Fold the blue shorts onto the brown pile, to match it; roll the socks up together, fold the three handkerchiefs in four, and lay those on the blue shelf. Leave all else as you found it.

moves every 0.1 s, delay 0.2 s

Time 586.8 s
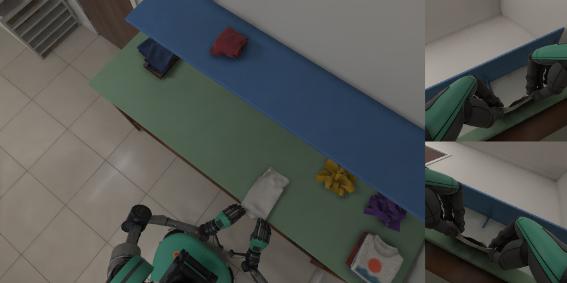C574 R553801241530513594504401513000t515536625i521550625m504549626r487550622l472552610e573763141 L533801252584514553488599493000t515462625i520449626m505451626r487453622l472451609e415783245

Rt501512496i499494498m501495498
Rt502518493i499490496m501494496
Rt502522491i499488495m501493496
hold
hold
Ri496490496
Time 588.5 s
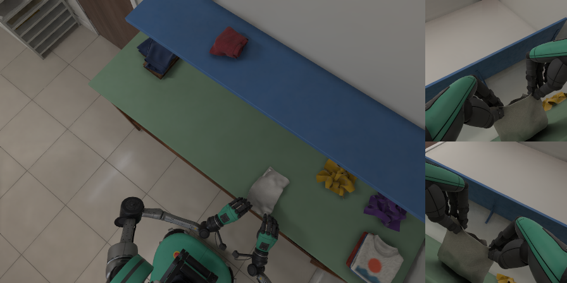C574 R557778247529534590511406532000t515538625i521548625m504548626r487547622l472549610e580746132 L537776260580533549472594482000t515462625i520449626m505451626r487453622l472451609e409772254

R510461514493501502500 L509459517497499506500e508476515
R510460515493500501500 L509458518497500506500e509474515
R510461515493500501500 L509459519497500506500e509472514
R510460515494500502500 L508459519496499506500e510470513
R509459514494501502500 L507458517497499506500e510469512
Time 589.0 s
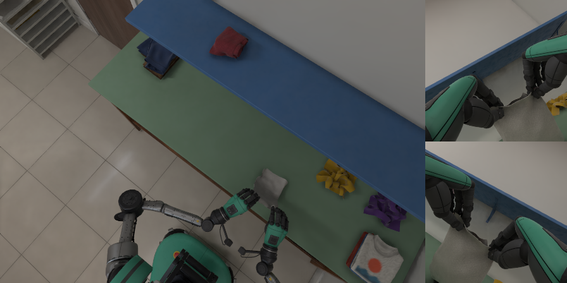C574 R562759254527547584515412544000t515538625i521548625m504548626r487547622l472549610e582735129 L542756267576546546460589476000t515462625i520449626m505451626r487453622l472451609e413761261

R507459511493501502500 L505458514497500506500e509469510
R505458509493501501500 L503457512497500505500e507467509
R503458506494500501500 L500456509497499505500
R501459502496500501500 L498457505498499504500
R499457500497500501500 L496457502498499503500
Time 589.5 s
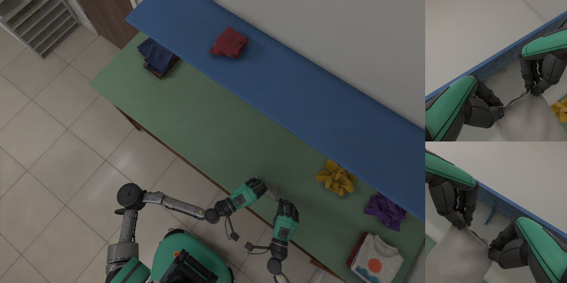C574 R565738260525557578518418554000t515538625i521549625m504548626r487547622l472549610e582722131 L546736274571556543452583471000t515462625i520449626m505451626r487453622l472451609e418746267

R498457498e495475498 L495457501e503486502
R497457498498501500500 L494456501499499502500e502473502
R497457497497501500500 L493456500499499502500e501468501
R497457497 L493455499499499502500e501469500
R497455496498501500500 L493455499499499502500
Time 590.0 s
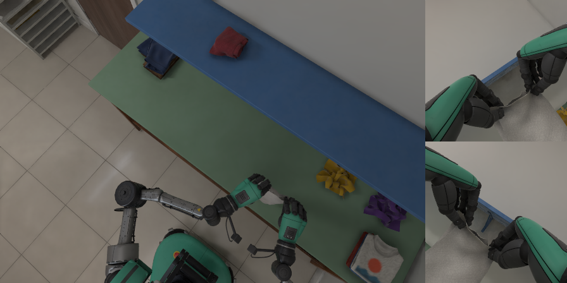C574 R563717261524561576519421558000t515538625i521549625m504548626r487547622l472549610e579710131 L545715274568561541448579468000t515462625i520449626m505451626r487453622l472451609e421733269

R497457496498501501500 L493457499
R497457496498501501500 L492456499499499501500
R497457496e490479499 L492456499
R496457496 L492456498500499501500e505476496
R496458495 L492457498e504475495
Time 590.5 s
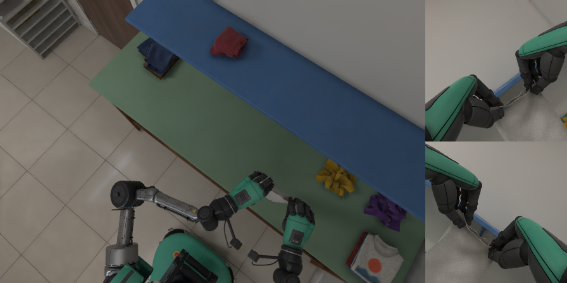C574 R560693259523564573520423561000t515538625i521549625m504548626r487547622l472549610e574697131 L541691272566564540446577467000t516462625i520449626m505451626r487453622l472451609e423718268

R496457495 L492456498
R496458495 L491457498
R495457495 L491456498
R496460494e493489507 L491459498
R496463494e494491508 L491462497
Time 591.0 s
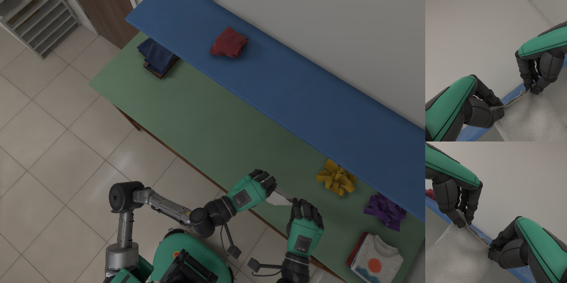C574 R556672257523564573520423561000t515538625i521549625m504548626r487547622l472549610e569689132 L538669270565564540445577467000t516462625i520449626m505451626r487453622l472451609e427707265

R498471495 L493469498
R499479497 L494478499
R500487498 L496486501
R502494499
hold
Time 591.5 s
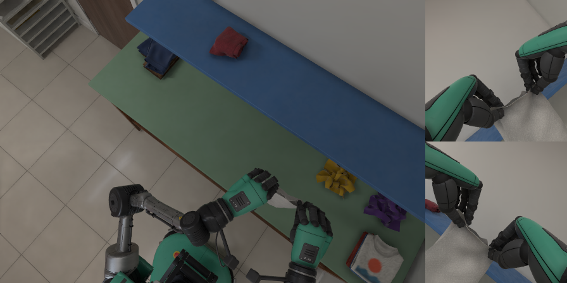C574 R553658254523564573520423561000t516538625i521549625m504548626r487547622l472549610e567685135 L535655268565564540445576467000t516462625i520449626m505451626r487453622l472451609e429700262

hold
hold
hold
hold
hold
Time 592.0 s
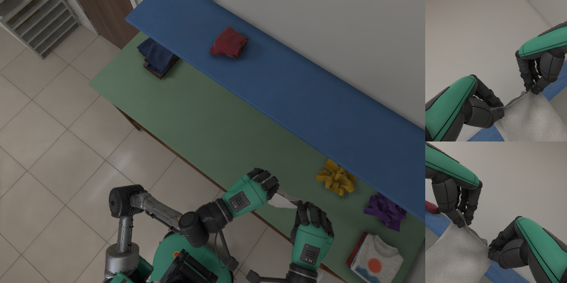C574 R553656254523564573520423561000t516538625i521549625m504548626r487547622l472549610e567685135 L535653268565564540445577467000t516462625i520449626m505451626r487453622l472451609e429699262

hold
hold
hold
hold
R502497500 L499497503
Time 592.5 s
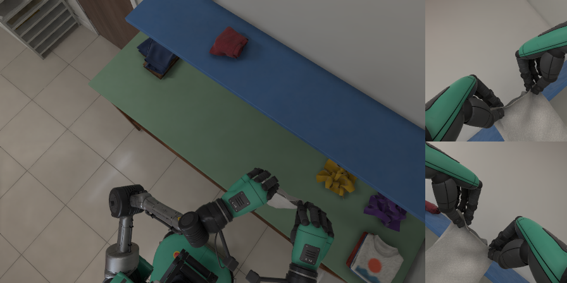C574 R553656254523564573520423561000t516538625i521549625m504548626r487547622l472549610e567685135 L534653268565564540445577467000t516462625i520449626m505451626r487453622l472451609e429699262

R501495501499501499500 L500494503500498500500
R500493501 L500492503
R500494501 L500493503
R500496500
R501498500
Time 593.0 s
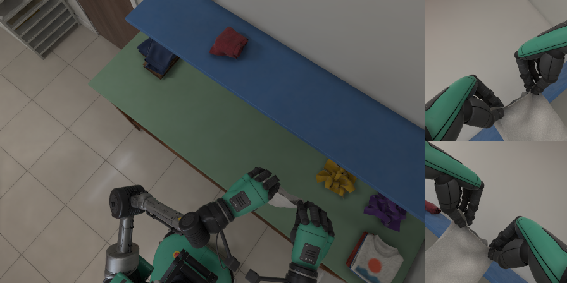C574 R553654255524564573520424561000t516538625i521549625m504548626r487547622l472549610e566684136 L535652268565564541445577466000t516462625i520449626m505451626r487453622l472451609e430698261

hold
hold
hold
hold
hold
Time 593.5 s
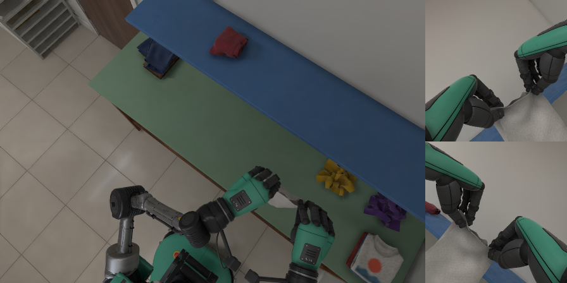C574 R552653255524564573520424561000t516538625i521549625m504548626r487547622l472549610e565684137 L535651269565564541446577466000t516462625i520449626m505451626r487453622l472451609e431698261

hold
R501498499 L499498501
R500493498e504503507 L498492500e505499499
R499484497e507503513 L497484498501499499500e509496498
R499477497501501499500e506498515 L497476498e511490496
R499472497e502493514 L497472499e511486494
R500472498e500491514 L498472499e511484493
R501475500e499489511 L499474500e509483493
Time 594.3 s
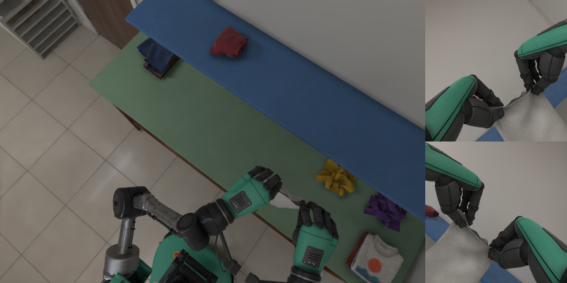C574 R552647254524564573520423561000t516538625i521549625m504548626r487547622l472549610e567684141 L534645268565563542446577466000t516462625i520449626m505451626r487453622l472451609e434696260

R502478501e498487507 L500477502e505482494
R501480501e498487506 L500480502e503484494
R501479501e497487507 L500479502e504483494
R501479500e497487506 L500479502e504483494
R501480501e497488507 L500479502e504484494
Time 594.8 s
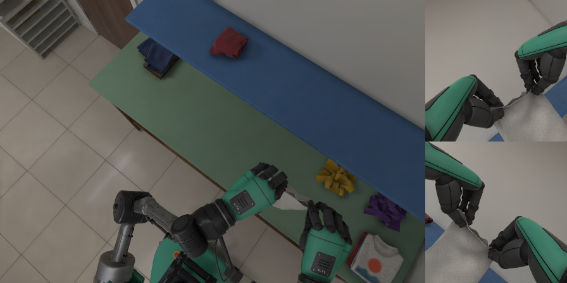C574 R552634254525564573520423561000t516538625i521549625m504548626r487547622l472549610e566677146 L534631267565563541446577466000t516462625i520449626m505451626r487453622l472451609e438687256

R502480501e496488508 L500479502e505484494
R502481501e496489508 L501481502e505484494
R502484501499500500500e496492509 L501484503e505487495
R502486502e497494510 L501485503e506489495
R502491502e498498509 L501491503e506493496
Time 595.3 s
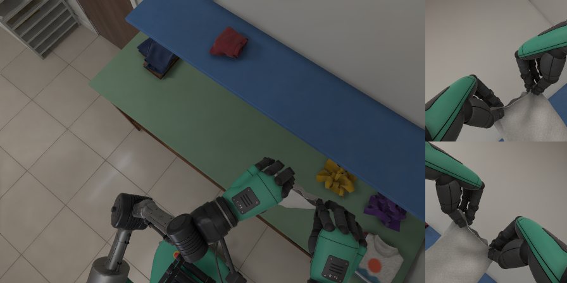C574 R552622254525564573520423561000t516538625i521549625m504548626r487547622l472549610e564670151 L534620268565564541446577466000t516462625i520449626m505451626r487453622l472451609e441677252

R502497502500500500500e499505508 L500497503e506500498
hold
R501502501
hold
hold
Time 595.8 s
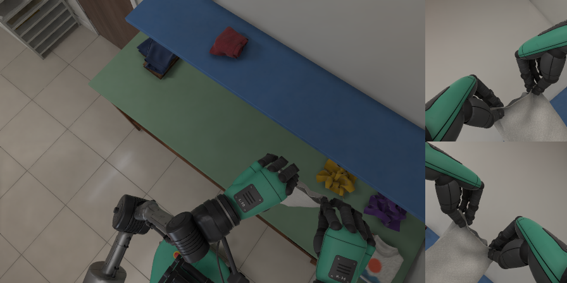C574 R553620255524564573520423561000t516538625i521549625m504548626r487547622l472549610e563671154 L535617269565564541446577466000t516462625i520449626m505451626r487453622l472451609e443676251

hold
B502502500
B507506500
L499499502 B513512499
B519517499
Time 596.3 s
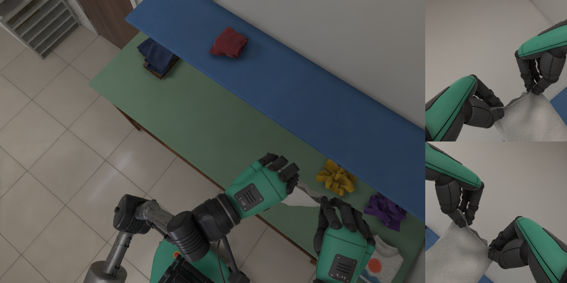C574 R553620255524564573520423561000t516538625i521549625m504548626r487547622l472549610e563671155 L535617269565564541446577466000t516462625i520449626m505451626r487453622l472451609e443676252

B524522499
B529527499
B533531498
B536533498
B538535498
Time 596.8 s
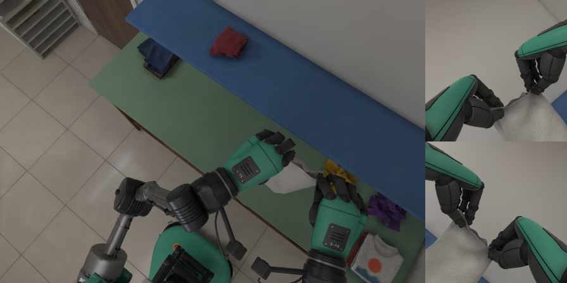C574 R552620271525564573520423561000t516538625i521549625m504548626r487547622l472549610e561671173 L534617285565564541446577467000t516462625i520449626m505451626r487453622l472451609e442676271

B539536498
B539537498
B539536498
B537534498
B534531498
